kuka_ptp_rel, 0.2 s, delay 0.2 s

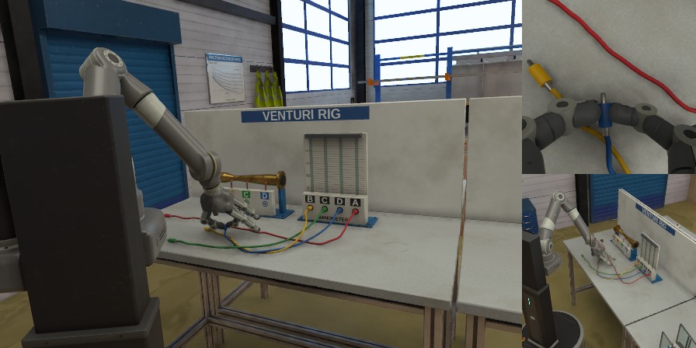R joints -19 47 -54 133 106 45 -42, 512 -234 30, 45 -16 -88, -15 -98 10, 7, tips 0 -21 159, 30 107 170, 0 9 160, -30 108 170. Torso joints 787. Base. Camera -824 -316 479, 98 -4 -20, -5 -100 -6

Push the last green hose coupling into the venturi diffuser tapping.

PTP_REL {A1 0.39, A2 -1.59, A3 -0.42, A4 1.82, A5 -1.70, A6 3.13, A7 -8.90}
GRIP(0.0)
SET_thumb({thumb_x 0.0, thumb_y 3.1, thumb_z -2.9})
SET_middle({middle_x 0.0, middle_y -4.9, middle_z -4.7})
SET_ring({ring_x 0.0, ring_y -2.1, ring_z 0.3})
